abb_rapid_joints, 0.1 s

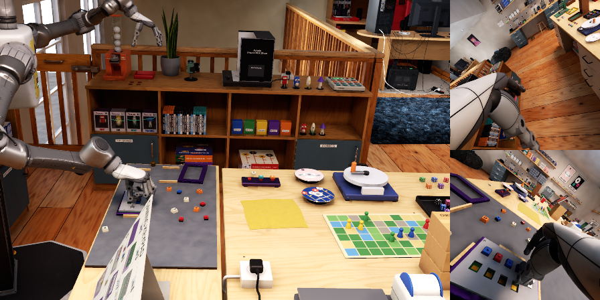R joints -27 68 -15 120 -3 -47 83, 424 -536 41, 17 -7 -98, 90 -39 19, 7, tips 17 34 120, 18 69 124, 7 47 79, -11 43 71. L joints 74 65 -44 124 69 -97 70, 617 215 440, 0 0 -100, -100 0 0, 104, tips 9 10 133, 25 -112 135, 6 -113 135, -11 -113 131. Torso joints 769. Base. Camera 143 -1939 804, 35 86 -37, 93 -37 4
T_ROB_R: MoveAbsJ [-27.1,67.9,-14.5,120.5,-2.7,-46.7,82.7], vmax, fine, tool0;
T_ROB_R: g_MoveTo 7.5;
T_ROB_R: Set_thumb [17.2,34.3,120.1];
T_ROB_R: Set_index [18.0,69.0,123.7];
T_ROB_R: Set_middle [6.7,47.0,79.3];
T_ROB_R: Set_ring [-11.1,43.2,71.3];
T_ROB_L: MoveAbsJ [74.3,64.8,-44.0,124.1,69.3,-96.6,69.7], vmax, fine, tool0;
T_ROB_L: g_MoveTo 103.7;
T_ROB_L: Set_thumb [8.8,10.0,133.1];
T_ROB_L: Set_index [24.9,-112.4,134.9];
T_ROB_L: Set_middle [6.5,-112.6,135.3];
T_ROB_L: Set_ring [-11.3,-113.2,131.3];
Set_torso [768.6];
Set_base [0.0,0.0,0.0];

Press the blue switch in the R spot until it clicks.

T_ROB_R: MoveAbsJ [-26.1,66.7,-15.5,119.1,-3.3,-46.2,82.3], vmax, fine, tool0;
T_ROB_R: g_MoveTo 9.1;
T_ROB_R: Set_thumb [16.8,33.0,121.8];
T_ROB_R: Set_index [17.9,68.0,123.4];
T_ROB_R: Set_middle [6.6,47.3,79.8];
T_ROB_R: Set_ring [-11.1,43.2,71.4];
T_ROB_L: MoveAbsJ [74.4,64.5,-44.2,123.6,69.1,-96.6,69.5], vmax, fine, tool0;
Set_base [-0.1,0.0,0.0];
